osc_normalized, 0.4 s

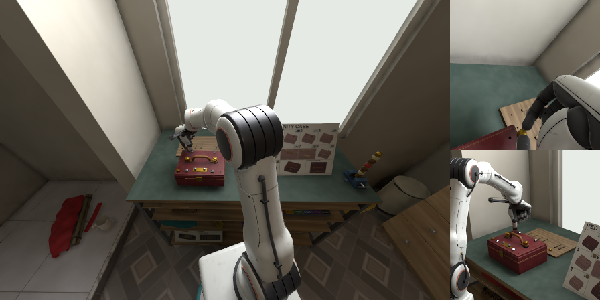R 718 152 122, 3 0 -100, 94 35 3, 2, tips 24 50 155, 26 81 157, 9 63 89, -15 60 80, -31 59 72. Base. Camera 21 132 708, 70 -22 -68, -30 -95 0

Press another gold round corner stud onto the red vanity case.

[-0.033, 0.048, -0.051, 0.000, 0.006, -0.004, 1.00, 0.000, 0.000, 0.000, 0.000, 0.000, 0.000, 0.000, 0.000, 0.000, 0.000, 0.000, 0.000, 0.000, 0.000, 0.000, 0.000, 0.000, 0.000]
